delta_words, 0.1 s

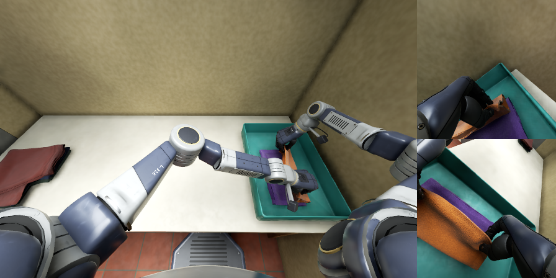R 383 593 403, 30 96 0, -96 30 0, 0, tips 16 36 125, 22 52 126, 9 51 126, -12 47 122, -28 49 109. L 382 591 190, 30 95 1, -95 30 -1, 1, tips 15 -29 123, 21 -47 124, 3 -45 124, -13 -47 122, -28 -49 109. Base. Head 0 52. Camera 694, 0 79 62, 100 0 0

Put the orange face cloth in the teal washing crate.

R left 9 down 11 near 1 tipaway 0 close 1t504541477i496478489m496487493r500500500l500501500 L left 9 down 11 tipaway 0 close 1t504466485i498520489m502508495r500499500 B500500500
